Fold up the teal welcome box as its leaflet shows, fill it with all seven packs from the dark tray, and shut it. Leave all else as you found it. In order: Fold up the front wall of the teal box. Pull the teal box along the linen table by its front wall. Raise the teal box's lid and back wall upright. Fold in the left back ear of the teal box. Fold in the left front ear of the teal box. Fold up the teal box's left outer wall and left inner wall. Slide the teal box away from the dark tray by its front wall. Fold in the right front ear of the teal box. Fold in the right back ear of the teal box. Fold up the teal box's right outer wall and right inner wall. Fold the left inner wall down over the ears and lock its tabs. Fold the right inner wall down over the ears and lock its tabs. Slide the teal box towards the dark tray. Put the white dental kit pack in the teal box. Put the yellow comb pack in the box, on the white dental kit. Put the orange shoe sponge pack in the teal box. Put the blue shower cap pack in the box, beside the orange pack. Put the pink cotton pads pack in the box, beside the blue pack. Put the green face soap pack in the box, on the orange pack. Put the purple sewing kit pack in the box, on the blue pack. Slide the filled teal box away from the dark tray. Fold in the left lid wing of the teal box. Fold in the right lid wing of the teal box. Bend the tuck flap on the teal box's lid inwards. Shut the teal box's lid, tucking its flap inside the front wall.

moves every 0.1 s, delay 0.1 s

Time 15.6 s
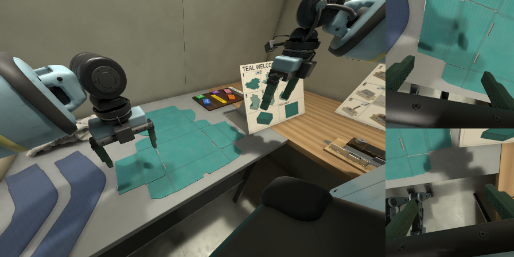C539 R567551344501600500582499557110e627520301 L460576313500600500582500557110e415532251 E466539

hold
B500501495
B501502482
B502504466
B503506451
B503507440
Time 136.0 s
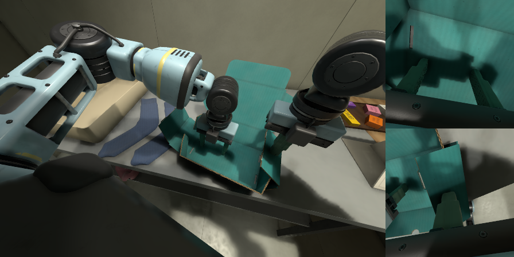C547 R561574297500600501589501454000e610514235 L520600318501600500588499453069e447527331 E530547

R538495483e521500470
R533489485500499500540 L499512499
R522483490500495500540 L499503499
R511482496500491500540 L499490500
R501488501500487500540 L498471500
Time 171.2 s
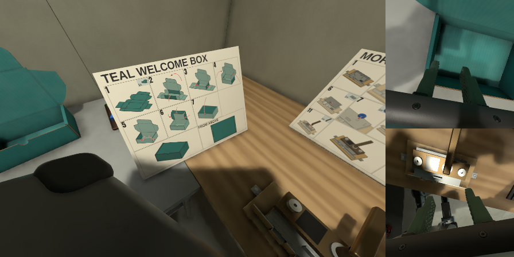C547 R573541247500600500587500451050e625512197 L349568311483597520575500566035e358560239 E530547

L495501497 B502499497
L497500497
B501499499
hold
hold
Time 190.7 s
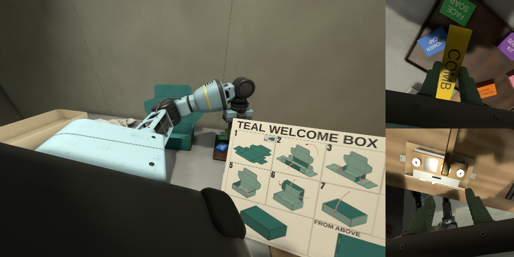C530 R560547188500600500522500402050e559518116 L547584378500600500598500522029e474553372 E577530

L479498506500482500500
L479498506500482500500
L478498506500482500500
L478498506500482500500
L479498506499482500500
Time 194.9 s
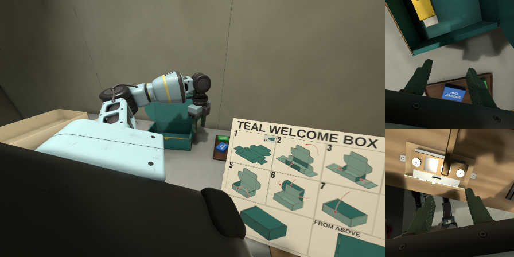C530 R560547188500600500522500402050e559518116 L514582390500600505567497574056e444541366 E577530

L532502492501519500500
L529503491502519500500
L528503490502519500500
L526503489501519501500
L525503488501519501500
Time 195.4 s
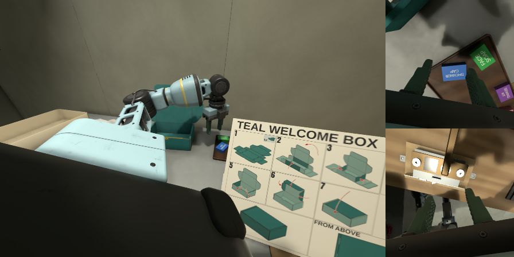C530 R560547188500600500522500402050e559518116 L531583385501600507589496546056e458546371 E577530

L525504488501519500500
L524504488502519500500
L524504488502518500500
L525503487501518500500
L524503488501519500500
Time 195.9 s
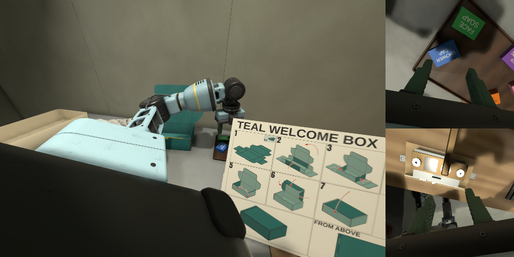C530 R560547188500600500522500402050e559518116 L543585379503600509599496516056e468550372 E577530

L524504488501519500500
L524504488501519500500
L524504488502519500500
L524504487502519500500
L524504488501518501500e523504497
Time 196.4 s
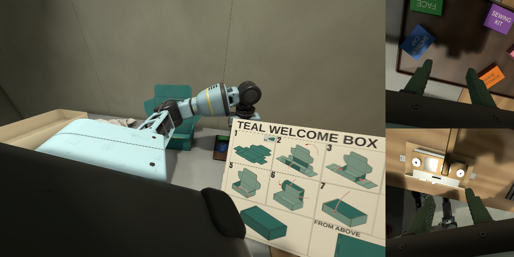C530 R560547188500600500522500402050e559518116 L557587372506599510597496476056e483556371 E577530

L525503488501518501500e524503496
L525503488502519500500e521503496
L524504487502519500500
L524504487501519500500
L524504488501518500500
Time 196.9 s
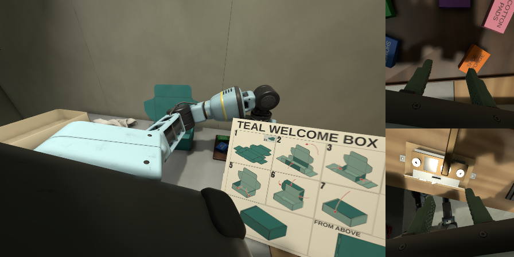C530 R560547188500600500522500402050e559518116 L569588366508599510585498447056e493557369 E577530

L521503490501516500500
L517502491501514500500
L510501495501508500500
hold
hold
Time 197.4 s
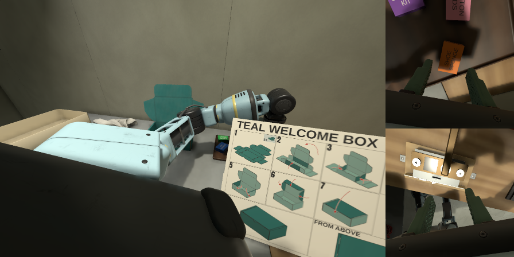C530 R560546188500600500522500402050e559518116 L579590361510599510568500426056e502559366 E577530

L500500500
L500501500
L501508500
L502516501
L503521502
L503522502
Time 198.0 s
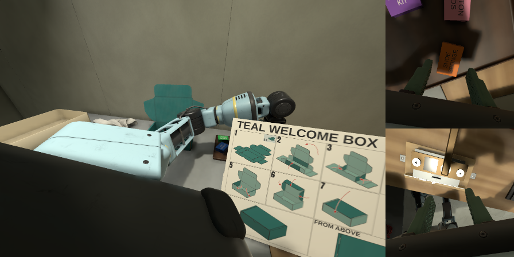C530 R560546188500600500522500402050e559518116 L580594361510599510568500427056e501561366 E577530

L502520502
L502516501
L501508501
hold
hold
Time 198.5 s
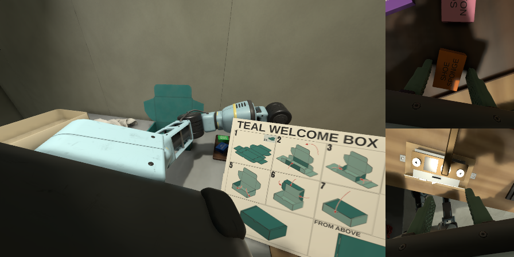C530 R560546188500600500522500402050e559518116 L581602362510599510568500427056e501563366 E577530

L500500500500500500478
hold
hold
hold
hold
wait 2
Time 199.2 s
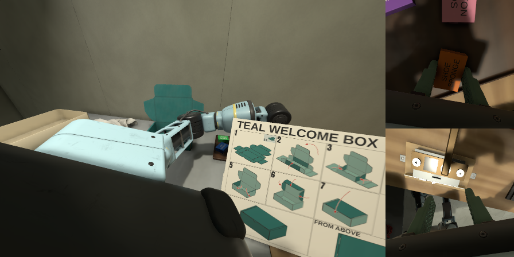C530 R560546188500600500522500402050e559518116 L581602362510599510568500427039e501563366 E577530

hold
L500500500500500500494
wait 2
L499489499
L497478498
L492466499500499500500
L485461502500497500500
L473468510500494500500
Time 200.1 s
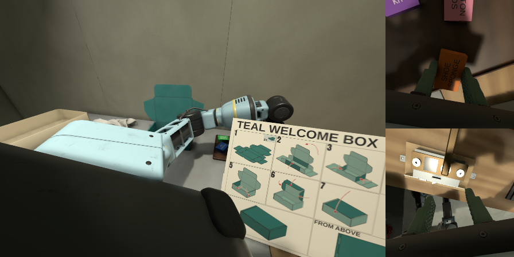C530 R560546188500600500522500402050e559518116 L578591361510599510569500427039e500559367 E577530

L462480518500491500500e466487511
L457490523499489500500e457487511
L455495524499488500500
L455497524500488501500
L455497524500489501500
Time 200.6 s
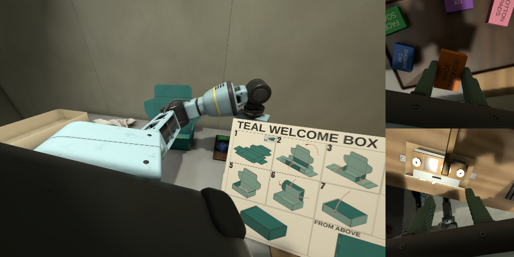C530 R560547188500600500522500402050e559518116 L560584370509599511580499440039e483554371 E577530

L455496525500489500500
L454497525500488500500
L455497524500488500500
L455497524500488500500
L454498523500489501500e460486489
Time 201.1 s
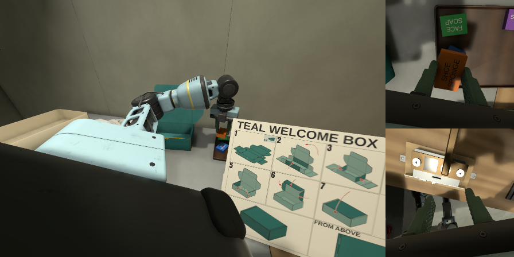C530 R560547188500600500522500402050e559518116 L533582385506599513592500460039e453544369 E577530

L454498522500490501500
L454498521500491500500
L453499520500491500500
L452500519500491500500
L453502519500492500500e470493482
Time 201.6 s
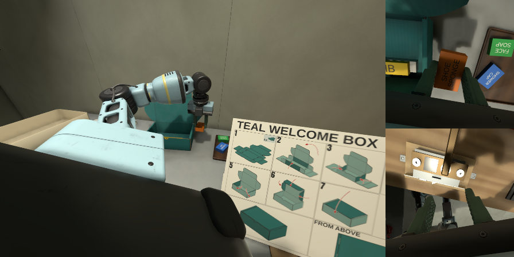C530 R560547188500600500522500402050e559518116 L507581396503599514598500478039e433537361 E577530

L457507517500493500500e474496483
L464514514500494500500e480498486
L478525508500496501500
L492534503
L499536500
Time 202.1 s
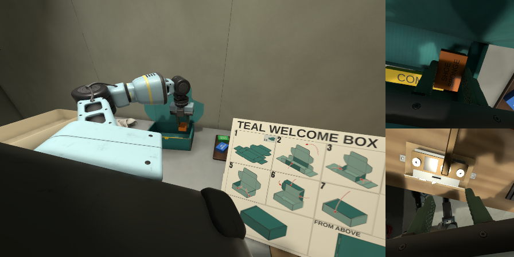C530 R560547188500600500522500402050e559518116 L489589403502599514599500488039e424536355 E577530

L500531500
L500523500
L500516500500500500510
L500508500500500500509e500504501
hold
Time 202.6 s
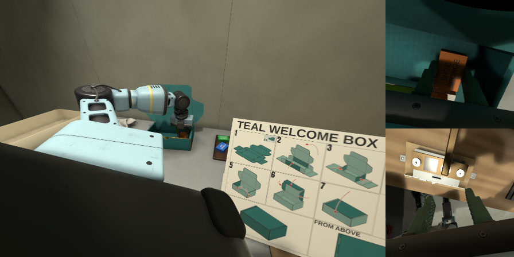C530 R560547188500600500522500402050e559518116 L489603403501599514599500488048e424537355 E577530

hold
hold
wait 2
L500489500
L500477498
L499465494
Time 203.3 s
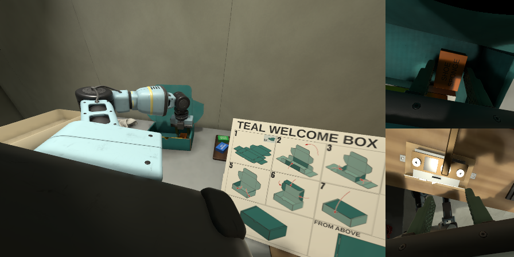C530 R560547188500600500522500402050e559518116 L489600403502599514599500488048e424537355 E577530

L502459489500501500510
L515463486500503500500e505498503
L530474484500505500500e516504512
L543487484499507500500e526507519
L550496485500508500500e535509523
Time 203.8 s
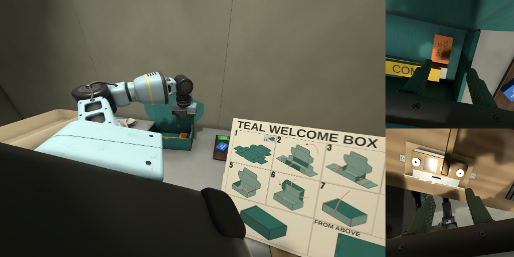C530 R560546188500600500522500402050e559518116 L498582397503599514599500483058e429536358 E577530

L553502484500511500500
L551506482500514500500
L546509481500516500500
L542511480500518500500
L536512481500519499500
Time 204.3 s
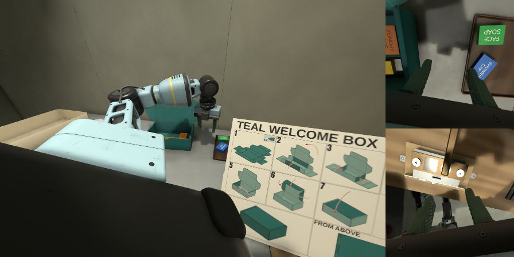C530 R560547188500600500522500402050e559518116 L524584387505599513591500459058e449543368 E577530

L531513482500518499500
L524511485500515500500
L518508489500511500500
L509504495500506500500
L503502498
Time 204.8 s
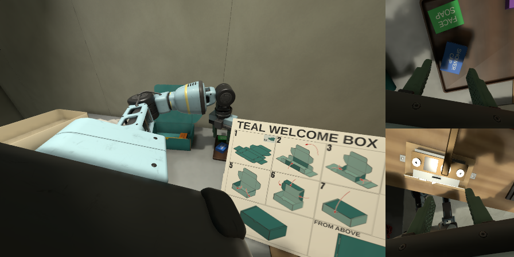C530 R560547188500600500522500402050e559518116 L538590379509599511577500436058e458547371 E577530

L500500500
hold
hold
hold
L501508501
L502517501500501500500
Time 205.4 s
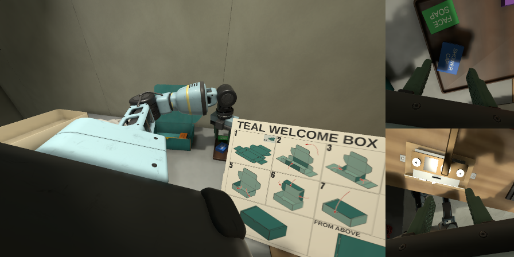C530 R560547188500600500522500402050e559518116 L538590379509599511577500436058e458547371 E577530

L502522502
L502522502
L502519502
L502515501
L501509501
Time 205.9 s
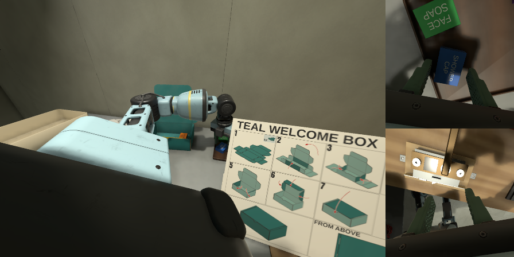C530 R560547188500600500522500402050e559518116 L539601380509599511576500435058e458548371 E577530

hold
L500500500500500499478
hold
hold
hold
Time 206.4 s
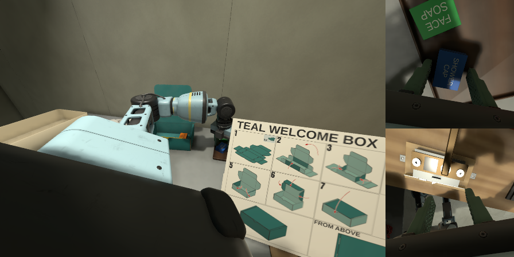C530 R560547188500600500522500402050e559518116 L539602380509599511576500435057e458547371 E577530

hold
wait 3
L500501500500500500494
hold
hold
L499490499
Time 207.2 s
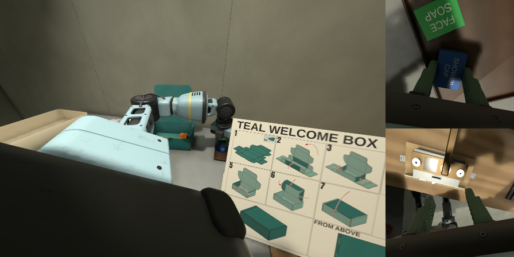C530 R560547188500600500522500402050e559518116 L539602380509599511576500435041e458547371 E577530

L498478498
L493466500500497500500
L488461502499494500500
L482467508499489500500
L477477515500484501500
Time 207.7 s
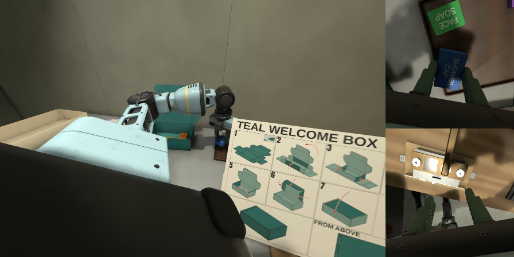C530 R560547188500600500522500402050e559518116 L536587381509599511580499440041e454545370 E577530

L474487518500482501500e484496496
L472492519500482500500
L467495520500483500500
L460496520500484500500
L455497519500488500500
